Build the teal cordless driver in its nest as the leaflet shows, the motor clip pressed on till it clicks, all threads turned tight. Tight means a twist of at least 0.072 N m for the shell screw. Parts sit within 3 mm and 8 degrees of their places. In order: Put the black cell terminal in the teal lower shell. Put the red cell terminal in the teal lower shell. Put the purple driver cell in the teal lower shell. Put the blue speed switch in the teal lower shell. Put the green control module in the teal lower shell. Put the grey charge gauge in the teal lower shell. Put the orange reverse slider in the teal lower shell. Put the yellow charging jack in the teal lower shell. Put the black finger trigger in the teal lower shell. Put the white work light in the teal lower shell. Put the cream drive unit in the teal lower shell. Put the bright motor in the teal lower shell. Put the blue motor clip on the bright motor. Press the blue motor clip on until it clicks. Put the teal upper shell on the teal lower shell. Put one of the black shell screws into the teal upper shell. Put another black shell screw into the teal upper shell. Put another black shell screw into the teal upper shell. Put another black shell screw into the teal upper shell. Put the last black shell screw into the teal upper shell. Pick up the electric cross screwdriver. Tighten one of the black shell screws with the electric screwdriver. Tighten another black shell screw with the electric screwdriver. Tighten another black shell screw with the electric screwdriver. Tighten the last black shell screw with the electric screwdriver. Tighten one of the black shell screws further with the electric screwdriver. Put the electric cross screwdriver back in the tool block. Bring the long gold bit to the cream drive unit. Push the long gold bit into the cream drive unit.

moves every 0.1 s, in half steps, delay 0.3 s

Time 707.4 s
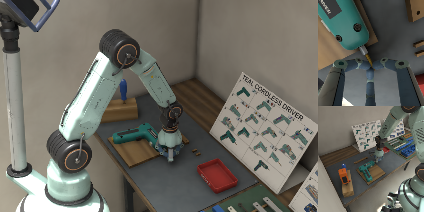C536 R511809582500600500591500457005t500490632i510507632m491503632e470672561

hold
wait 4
R500500500503500501500
R500502500505502502500
R499502498506502504500i496496498m503501498
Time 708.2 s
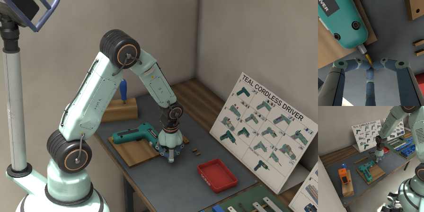C536 R512809582500600500590500457005t500490632i510507632m491503632e470672561

R497504499508504505500
R498504501514504508500
R500504500514504510500
R499504498514506510500
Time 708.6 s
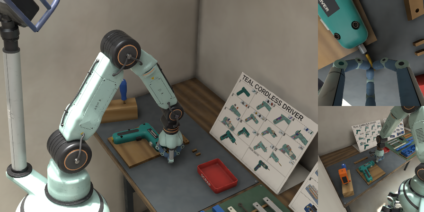C536 R511809582498600503590503456005t500490632i510507632m491503632e471673560

R497504499514506508500
R498504501513504506500
R500502500510502505500
R500502500506502504500
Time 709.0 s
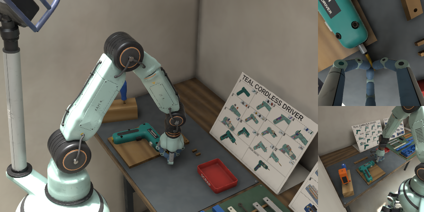C536 R511810582492599513588513454005t500490632i510507632m491503632e473673558

R500500500503502503500
hold
hold
hold
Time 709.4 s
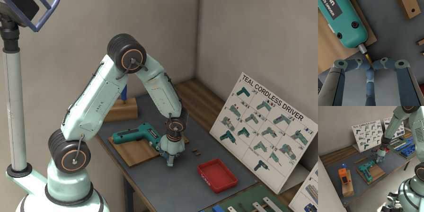C536 R510811582489597520586520453005t500490632i510507632m491503632e475674557

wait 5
R499500503
hold
R499500503i496495497m504502498
hold
hold
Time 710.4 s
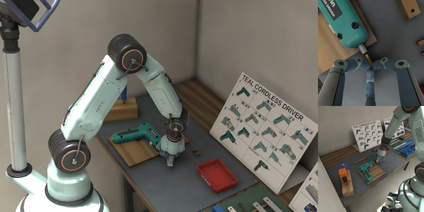C536 R510811583488597521586521453005t500490632i510507632m491503632e476674557

hold
hold
hold
hold
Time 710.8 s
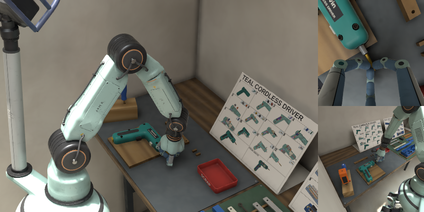C536 R510811583488597521586521453005t500490632i510506632m491503632e475674557

hold
R498500501
hold
hold
hold
hold
hold
hold
hold
hold
R501500502
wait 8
R498502501m503502499
hold
hold
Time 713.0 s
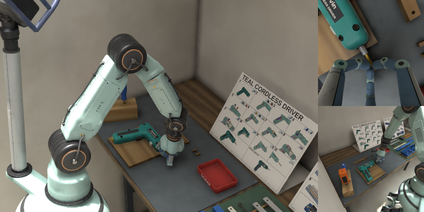C536 R510811583488597521586521453005t500490632i510506632m491503632e475674557

hold
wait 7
R501500502497500499500
R501500502497498497500
R500498500494498496500
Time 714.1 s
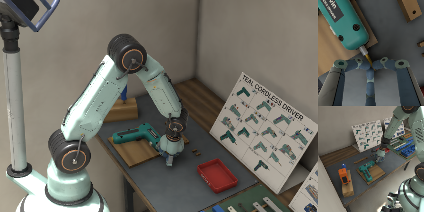C536 R510811583488597521586521453005t500490632i510506632m491503632e475674557

R500496500492496495500
R501496502489496494500
R501498502489496494500
R500498500492498495500
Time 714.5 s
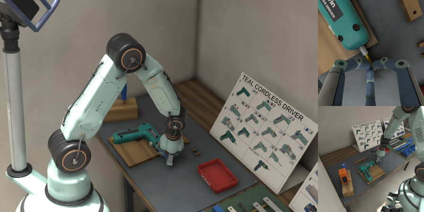C536 R510811583490598518587517453005t500490632i510506632m491503632e475674558

R500498500494498496500
hold
hold
hold
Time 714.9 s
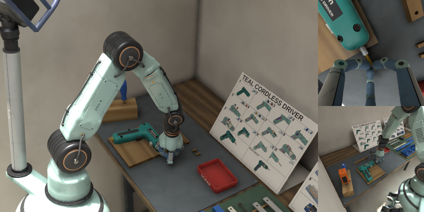C536 R510810583494599511588510454005t500490632i510506632m491503632e472673559

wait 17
R500502500
hold
hold
hold
hold
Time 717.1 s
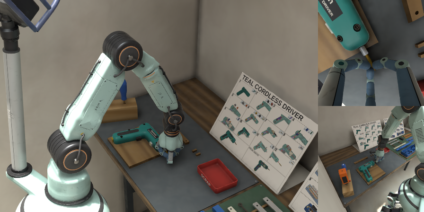C536 R510810583495599510589509455005t500490632i510506632m491503632e472673559

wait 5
R498500501
hold
R499500503
hold
hold
hold
hold
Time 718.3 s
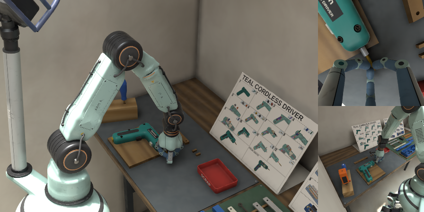C536 R510811583495599510589509455005t500490632i510506632m491503632e472673559

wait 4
R500500500497500499500
R500498500495498498500
R501496502492496497500
R501496502490496495500
R499498503489496494500
R499496503488496492500
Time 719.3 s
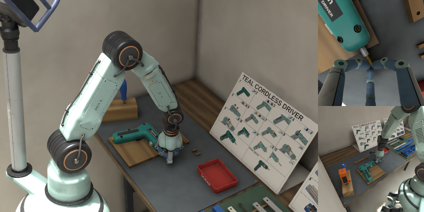C536 R510810583495600508589508455005t500490632i510506632m491503632e472673560

R499496503489498494500
R499498503492498495500
R499498503492496495500
R499498503
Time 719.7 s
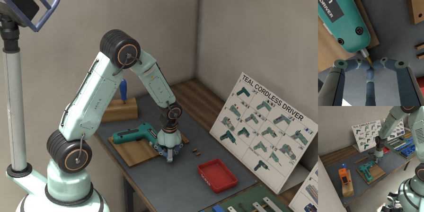C536 R510810584500600500591500458005t500490632i510506632m491503632e470673562

R501498502497500499500
R500500500
hold
hold
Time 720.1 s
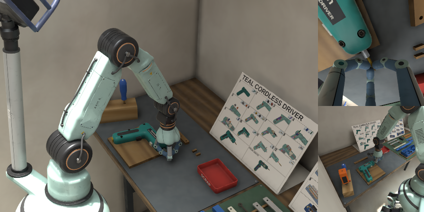C536 R510809584504600494591494460005t500490632i510506632m491503632e468672563

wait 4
R497500503
R496500506
R495500508
R495500508
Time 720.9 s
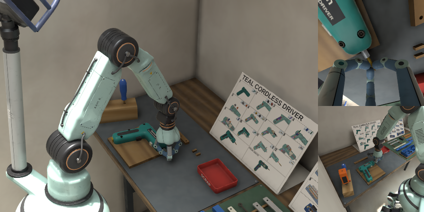C536 R510809584504600494591494459005t500490632i510506632m491503632e468673563

R496500506
R499500503
R501500502
hold
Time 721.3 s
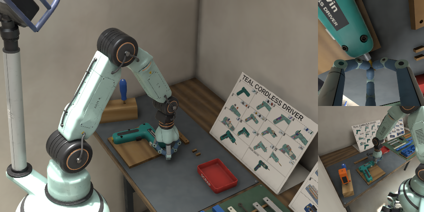C536 R509809586504600494591494459005t500490632i510506632m491503632e468673564

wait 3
Rt500501499i498498498m502502499
Rt500500499i499500500m499500500
Rt500498500i502501500m498501500
Rt500495500i504502500m496502500
Rt500495500i504502500m496503500
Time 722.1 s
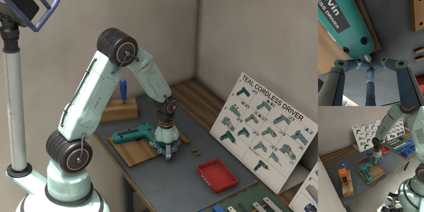C536 R509809586504600494591494459005t500489632i510506632m491503632e468673564

Rm496503500
Rm497503500
Rt500499501m498502501
R499500498m499502501
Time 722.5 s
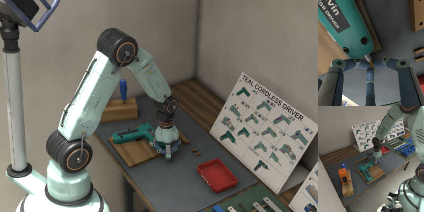C536 R509809586504600494591494459013t500485632i513508632m488505632e468673564

R501500497
R503500497500498500500
R504500494500496500500
R504500494501490502500
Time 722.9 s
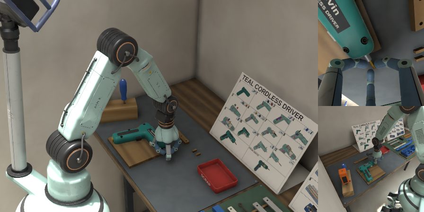C536 R509809586504600494591494459018t500483633i515509632m485508632e468673564

R504502494503484501500
R504502494503476503500
R505502496504466505500
R506502498504462505500
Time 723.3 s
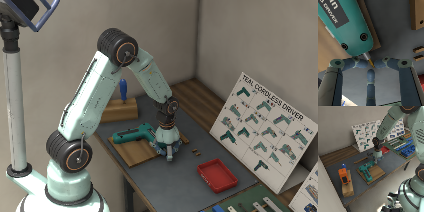C536 R510809585503600494593495463018t500483633i515509632m485508633e468673563

R504502499505466502500
R503502501505472502500
R503502501503480501500
R500502500501490502500
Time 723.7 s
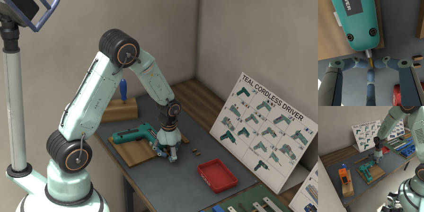C536 R511810584501600497599498485018t500483633i515509632m485508633e469673562

R500500500
R500500500500498500500
hold
hold
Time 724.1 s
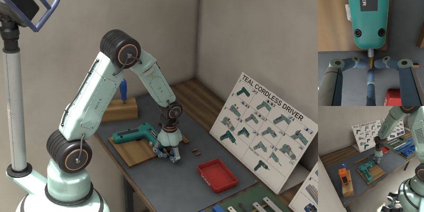C536 R511810584500600500600500501018t500483633i515509632m485508633e470673562

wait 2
R499500503
R498500505
R497500508
R496500506
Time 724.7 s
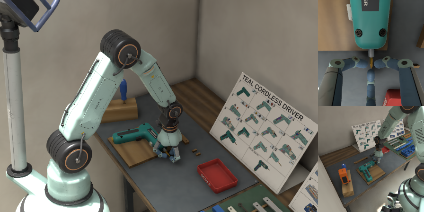C536 R511810584500600500600500502018t500483633i515509632m485508633e470673562

R498500505
R498500505
R496500506
R497500508
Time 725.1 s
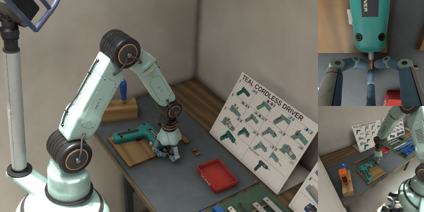C536 R510810586500600500600500502018t500483633i515509632m485509633e470673563

R500500500m502499499
Rm504498499
Rm504498498
hold
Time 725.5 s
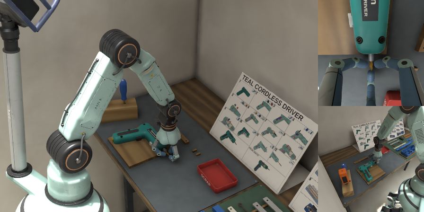C536 R510810587500600500600500501020t500483633i515509632m483510634e469673563

Rm504498498
hold
hold
hold
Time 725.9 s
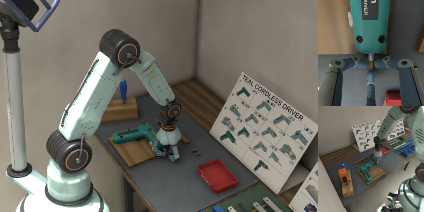C536 R510810586500600500600500502019t500483633i515509632m484509633e470673563

Rm500500501
Rm498501501
hold
R501500502
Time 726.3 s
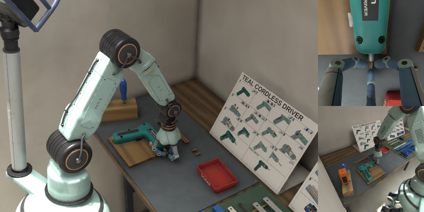C536 R510810586500600500600500502016t500483633i515509632m487507632e470673563

R499500503
R499500503
R499500503
R499500503
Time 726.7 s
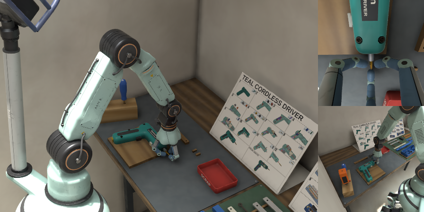C536 R510810586500600500600500501018t500483633i515509632m486508633e470673563

R499500503
R499500503
R499500503
R499500503
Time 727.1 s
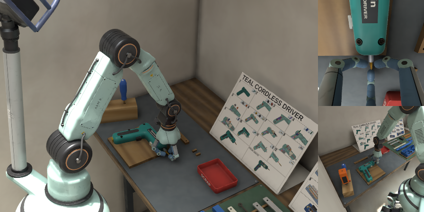C536 R510810587500600500600500502018t500483633i515509632m485509633e469673563

hold
hold
hold
hold
hold
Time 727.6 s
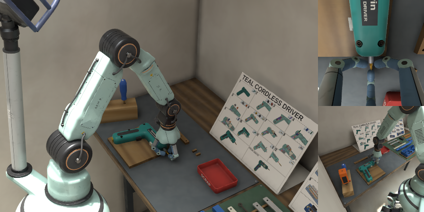C536 R509810588500600500600500502018t500483633i515509632m485509633e469673563

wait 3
R499500503
hold
Rm501499500
hold
Rm502499499
hold
hold
R501500497
R503498492m502499499
R503486492
R503474497
